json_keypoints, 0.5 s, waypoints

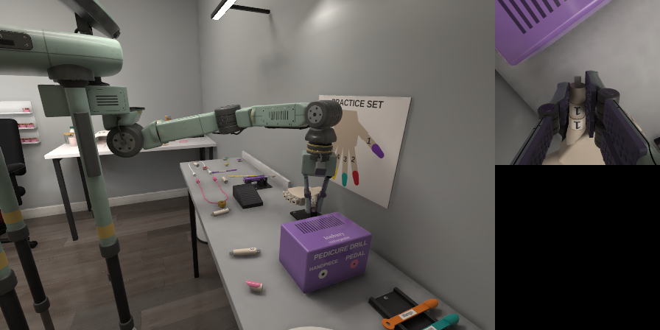R 574 -540 102, -2 -1 -100, -65 76 0, 16. Base. Camera 78 -890 397, 57 76 -30, 80 -60 1
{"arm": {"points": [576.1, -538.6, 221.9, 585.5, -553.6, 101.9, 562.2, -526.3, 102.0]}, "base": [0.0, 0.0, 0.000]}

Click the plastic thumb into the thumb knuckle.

{"arm": {"points": [574.8, -541.4, 221.9, 589.7, -558.3, 101.8, 559.3, -523.6, 102.0]}, "base": [0.4, 0.4, 0.004]}
